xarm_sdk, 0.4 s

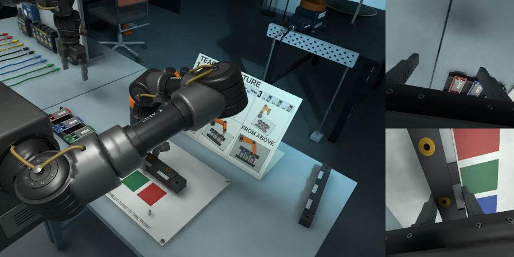R 426 -160 36, 0 0 -100, -100 6 0, 44. L 534 341 122, 0 0 -100, 0 -100 0, 110. Base. Camera -106 -649 758, 66 42 -62, 60 -79 10
right.set_servo_cartesian([426.4, -159.7, 36.4, -179.8, 0.1, -93.6])
right.set_gripper_position(340)
left.set_servo_cartesian([533.6, 341.2, 121.7, 180.0, 0.1, 0.0])
left.set_gripper_position(850)
base.move(0.0, 0.0, 0.0)

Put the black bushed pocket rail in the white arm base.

right.set_servo_cartesian([428.1, -161.4, 34.8, -179.8, 0.1, -93.6])
right.set_gripper_position(225)
left.set_servo_cartesian([533.2, 341.4, 121.9, 180.0, 0.0, 0.0])
base.move(-0.1, 0.0, 0.0)
